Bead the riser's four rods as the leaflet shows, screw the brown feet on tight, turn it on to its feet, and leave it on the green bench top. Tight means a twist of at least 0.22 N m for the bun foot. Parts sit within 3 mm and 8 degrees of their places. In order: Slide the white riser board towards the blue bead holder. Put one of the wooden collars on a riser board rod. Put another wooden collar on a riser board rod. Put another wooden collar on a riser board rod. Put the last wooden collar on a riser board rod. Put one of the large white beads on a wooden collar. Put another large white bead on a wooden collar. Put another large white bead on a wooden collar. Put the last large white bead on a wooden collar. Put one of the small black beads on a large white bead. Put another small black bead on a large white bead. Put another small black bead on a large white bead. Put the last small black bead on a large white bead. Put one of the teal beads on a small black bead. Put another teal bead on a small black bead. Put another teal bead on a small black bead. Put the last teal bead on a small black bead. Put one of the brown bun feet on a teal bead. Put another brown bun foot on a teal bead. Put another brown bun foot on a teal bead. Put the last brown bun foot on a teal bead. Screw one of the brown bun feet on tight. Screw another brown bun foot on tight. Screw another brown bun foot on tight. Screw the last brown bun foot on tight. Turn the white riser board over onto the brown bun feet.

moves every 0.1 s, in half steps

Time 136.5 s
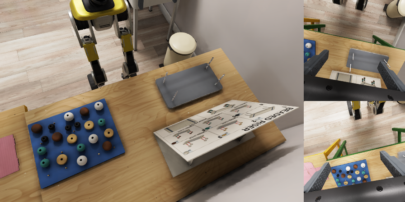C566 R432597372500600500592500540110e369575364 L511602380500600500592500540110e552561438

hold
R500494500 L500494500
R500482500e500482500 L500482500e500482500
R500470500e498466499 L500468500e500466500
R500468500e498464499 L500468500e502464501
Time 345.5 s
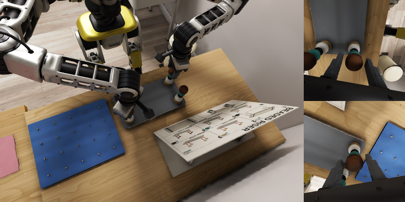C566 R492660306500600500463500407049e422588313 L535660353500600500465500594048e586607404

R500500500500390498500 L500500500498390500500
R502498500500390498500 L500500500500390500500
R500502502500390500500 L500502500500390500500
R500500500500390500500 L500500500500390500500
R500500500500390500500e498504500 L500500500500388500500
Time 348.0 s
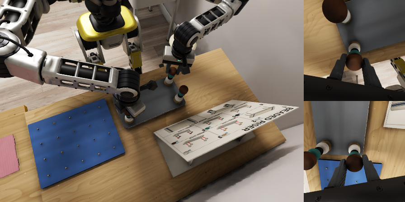C566 R492660306500600500560500420034e421590312 L535660353500600500402500520035e586608404

R500500500500614500500 L498500500500612500500
R500500500500612500500e504486503 L498500500500614500500
R500500500500612500500 L498500500500614500500
R500500500502614500500 L498500500500614500500
R500500500502614500500 L498500500500614500500
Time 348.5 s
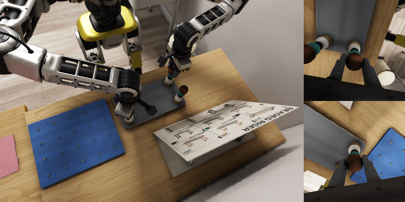C566 R492660306500600500458500409034e422588313 L535660353500600500471500596035e586607404

R500500500500612500500e504486503 L498500500500614500500
R500500500500612500500 L498500500500614500500
R500500502500614500500 L498500500500614500500
R500500502500614500500 L498500500500614500500e498492498
R500500502500614500500 L498500502500614500500
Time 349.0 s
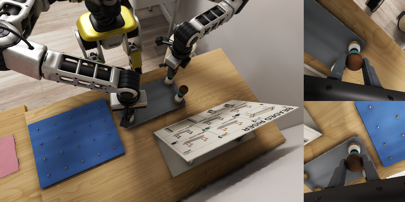C566 R492660306500600500400500494034e423584314 L535660353500600500570500571035e586606404

R500500502500614500500 L498500502500614500500
R500500500500612500500e505482507 L498500502502614500500
R500500500500614500500 L500500502502614500500
R500500500500612500500 L500500502500610500500
R500500500500604500500 L500500500500604500500e498492498
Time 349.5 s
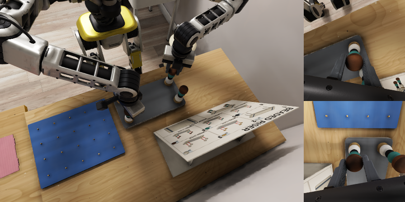C566 R492660306500600500446500584035e425580315 L535660353500600500597500474035e586606404

R500500500500578500500 L498500500500580500500
R500500498500540500500 L498500500500540500500
hold
hold
R500500498500502500514 L498500502500502500514
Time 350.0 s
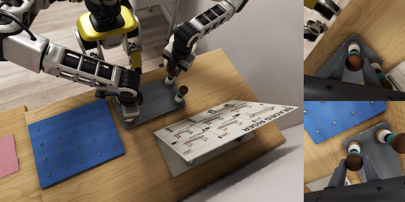C566 R492660306500600500478500597035e425579315 L535660353500600500582500442035e586605404

R500500498500502500513 L496500501500502500513
L498498500
hold
R500496502500492500500 L502498500500492500500
R500486502500452500500 L500486500500452500500
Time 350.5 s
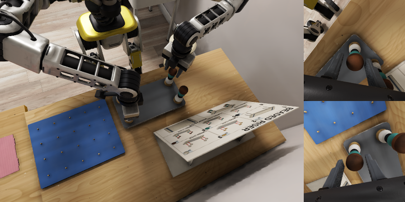C566 R492660306500600500476500597048e425579315 L535660353500600500582500443048e586605404

R500472500500410500500 L500472498500410500500
R497460504500390500500 L503460495500390500500
R493456513500386500500 L507456487500386500500e499476494
R482470537500386500500 L518470463500386500500e495480485
R469488559500386500500e481496502 L529488441500388500500e489490475
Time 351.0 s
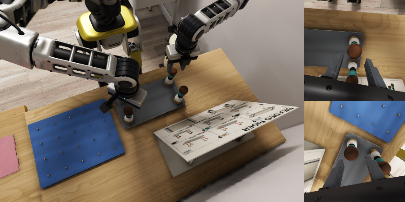C566 R490650310500600500406500534048e420578315 L537650349500600500593500537048e585601402

R465498572500386500500 L534498425500388500500
R464500576500388498500 L537500422500388500500
R471498559502388500500 L529500439498388500500
R480500539502388502500 L518502463498386500500
R492502519500388500500e493512496 L510502482498386500500
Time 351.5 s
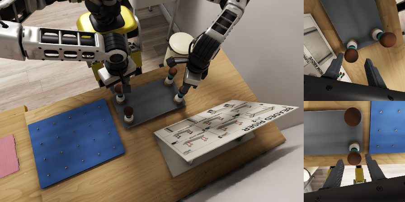C566 R482650327500600500426500433048e413579315 L545650332500600500511500599048e581601394

R499502506500386500500e496510497 L503500495498388500500
R500500500500386500500 L500500500500388500500
R500500500502386500500 L500500500500388500500
R500500500502386500500e499512496 L500500500500386500500e500492500
R500500500500388500500 L500500500500386500500
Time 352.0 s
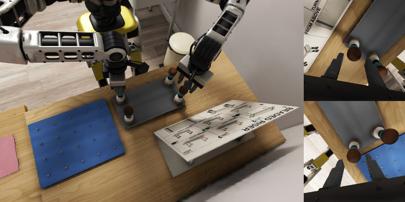C566 R482650328500600501525501403048e412583314 L545650331500600500418500557048e581600394

R500500500500388500500 L500500500500386500500
R500500500500386500500 L500500500500388500500
R500500500500386500500e498510498 L500500500500388500500
R500500500500386498500 L500500500500386500500
R500500500500386500500 L502500500500386500500
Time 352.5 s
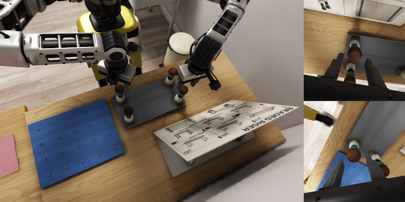C566 R482650328500600500597500476048e411586313 L545650331500600500411500455048e581600394

R500502500500386500500e498504500 L500500500500388500500
R500500500500386500500 L500500500502388500500e498494498
R500498500500388500500 L500500500502386500500
R500500500500388500500 L500500500500386500500
R500502500500386500500 L500502502500388500500
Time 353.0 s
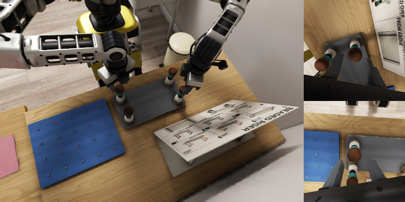C566 R482650328500600500567500574048e411588313 L545650331500600500498500400048e581600394

R500500500500386500500 L500500500500388500500
R500500500500392500500 L500500500500392500500
R500500500500426500500 L500500500500426500500
R500500500500466500500 L500500500500466500500
R500500500500488500500 L500500500502488500500
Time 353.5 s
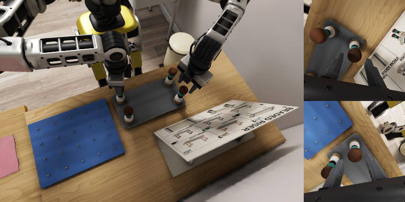C566 R482650328500600500495500600048e411591312 L545650331500600500568500427048e581600394

hold
L500500500500500500500
hold
hold
hold
R500502500
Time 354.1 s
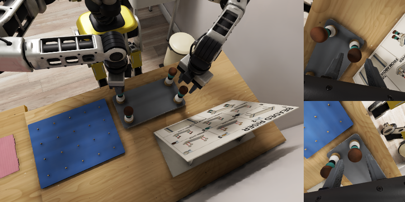C566 R482650328500600500494500600048e411591312 L545650331500600500569500428048e581600394

hold
hold
hold
R500518502 L498518498
R499534504 L499534496e499510496
R500540502 L498540498e498508498
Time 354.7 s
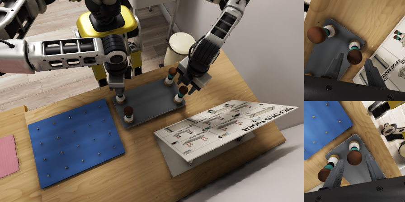C566 R481654328500600500494500600048e411593312 L545654331500600500569500428048e580601394

R500536500500500500478e502512498 L500536500500500500478e502512498
R498522502 L500522500
R500508500
R500508500500500500500
R500508500500508500500 L500508500500508500500
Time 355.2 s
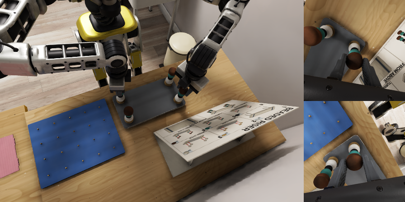C566 R481658328500600500494500600035e412594312 L545658331500600500569500428034e580603394

R500508500500546500500 L500508500500546500500
R500508500500588500500 L500508500500588500500
R500508500500608500500 L500508500500608500500
R500508500500612500500e502498500 L500508500500612500500
R500508500500612500500e502496500 L500508500500612500500
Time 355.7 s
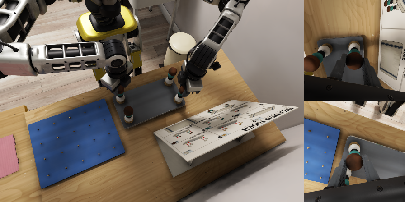C566 R481658328500600500565500576035e412594312 L545658331500600500501500400034e580603394

R500508500502612500500e500500500 L500508500500612500500
R500508500502612500500e500500500 L500508500500612500500
R500508500500612500500e500498500 L500508500500612500500
R500508500500612500500e500498500 L500508500500614500500
R500508500502612500500e500498500 L500508500500614500500
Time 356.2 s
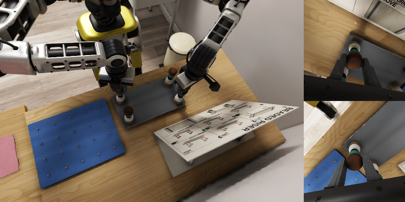C566 R481658328500600500598500482035e412593312 L545658331500600500413500450034e580603394

R500508500502612500500 L500508500500612500500
R500508500500612500500 L500508500500612500500
R500508500500612500500 L500508500500612500500
R500508500500612500500 L500508500500612500500
R500508500500612500500e502498500 L500508500500612500500
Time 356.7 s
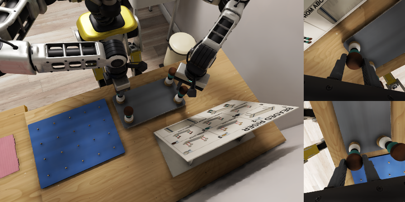C566 R481658328500600500533500406035e412592312 L545658331500600500414500550034e580603394

R500508500500612500500e502494500 L500508500500612500500
R500508500500612500500e502496500 L500508500500612500500
R500508500500612500500e502498500 L500508500500612500500
R500508500500612500500e502498500 L500508500500612500500
R500508500500612500500e502498500 L500508500500614500500
